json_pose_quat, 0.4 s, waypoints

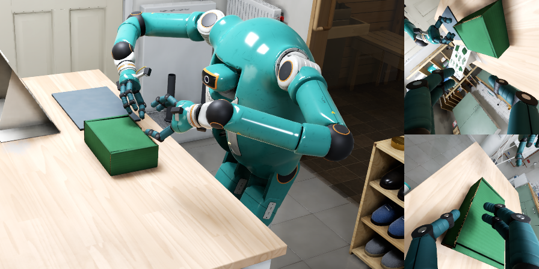R 402 -64 108, 12 82 -56, 70 32 63, 41, tips 0 -30 145, 12 29 147, -12 26 146. L 464 189 203, 36 -85 -38, 54 52 -66, 61, tips 0 40 145, 12 -39 147, -12 -39 146. Base. Camera 1115 1517 900, -47 -77 -44, -87 49 7
{"right": {"position": [0.402, -0.064, 0.108], "rotation": [0.129, -0.365, -0.804, -0.452], "gripper": 0.041, "thumb": [0.000, -0.030, 0.145], "index": [0.012, 0.029, 0.147], "middle": [-0.012, 0.026, 0.146]}, "left": {"position": [0.464, 0.189, 0.203], "rotation": [0.306, 0.154, 0.816, -0.465], "gripper": 0.061, "thumb": [0.000, 0.040, 0.145], "index": [0.012, -0.039, 0.147], "middle": [-0.012, -0.039, 0.146]}, "base": [0.000, 0.000, 0.000]}

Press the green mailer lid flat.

{"right": {"position": [0.403, -0.145, 0.148], "rotation": [0.129, -0.366, -0.803, -0.452], "gripper": 0.042, "thumb": [0.000, -0.031, 0.145], "index": [0.012, 0.028, 0.146], "middle": [-0.012, 0.029, 0.146]}, "left": {"position": [0.465, 0.190, 0.203], "rotation": [0.304, 0.158, 0.816, -0.466], "gripper": 0.062}}
